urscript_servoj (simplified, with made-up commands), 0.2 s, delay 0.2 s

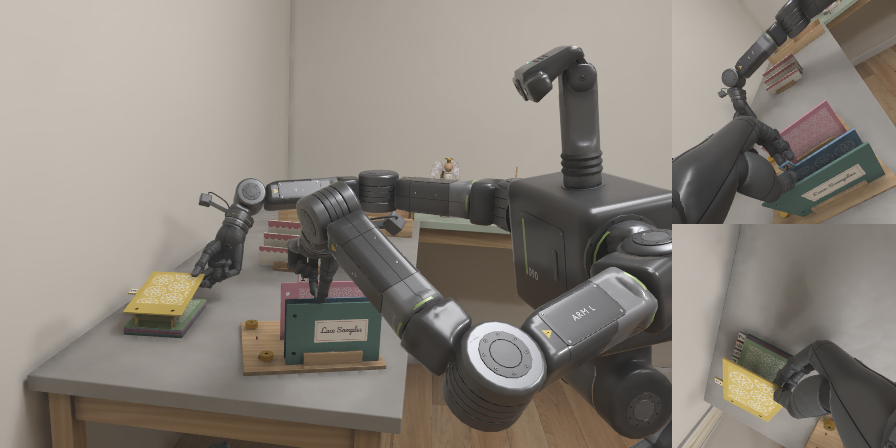R joints 98 44 -90 52 -57 60 -64, 729 -276 71, 50 84 -19, -1 -22 -98, 0, tips 14 41 124, 23 53 125, 6 52 126, -10 43 56, -22 42 51. L joints 84 27 -54 93 98 -74 -28, 507 -6 130, 1 -22 -98, -3 98 -22, 13, tips 15 -33 124, 23 -61 125, 6 -61 125, -10 -40 66, -21 -39 60. Torso joints 166. Base. Camera 633 942 477, -15 -96 -23, -99 15 4
right: servoj([1.7170, 0.7614, -1.5628, 0.9122, -1.0020, 1.0461, -1.1172])
right: rq_move(255)
right: set_thumb([0.014, 0.041, 0.124])
right: set_index([0.023, 0.053, 0.125])
right: set_middle([0.006, 0.052, 0.126])
right: set_ring([-0.010, 0.043, 0.056])
right: set_little([-0.022, 0.042, 0.051])
left: servoj([1.4695, 0.4690, -0.9373, 1.6295, 1.7154, -1.2991, -0.4832])
left: rq_move(221)
left: set_thumb([0.015, -0.033, 0.124])
left: set_index([0.023, -0.061, 0.125])
left: set_middle([0.006, -0.061, 0.125])
left: set_ring([-0.010, -0.040, 0.066])
left: set_little([-0.021, -0.039, 0.060])
set_torso([0.166])
set_base([0.000, 0.000, 0.0000])

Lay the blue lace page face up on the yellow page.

right: servoj([1.7036, 0.7610, -1.5686, 0.9214, -1.0149, 1.0227, -1.1192])
right: set_thumb([0.020, 0.083, 0.098])
right: set_index([0.019, 0.033, 0.114])
right: set_middle([0.004, 0.028, 0.110])
right: set_ring([-0.011, 0.043, 0.056])
right: set_little([-0.021, 0.041, 0.051])
left: servoj([1.4565, 0.4697, -0.9392, 1.6272, 1.7140, -1.2962, -0.5006])
left: rq_move(220)
left: set_thumb([0.015, -0.032, 0.124])
left: set_index([0.023, -0.060, 0.125])
